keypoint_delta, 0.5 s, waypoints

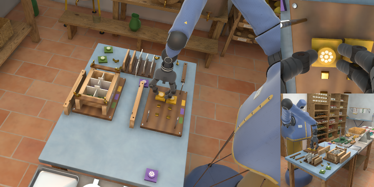R 211 1067 949, 1 100 -1, 98 -1 -21, 32, tips 0 -27 176, 15 27 178, -15 27 178. Base. Camera 1108, 7 75 66, 100 -9 0

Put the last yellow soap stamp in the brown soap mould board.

R499510500516501496486501502t500507498i500493498m500494498 B500500500
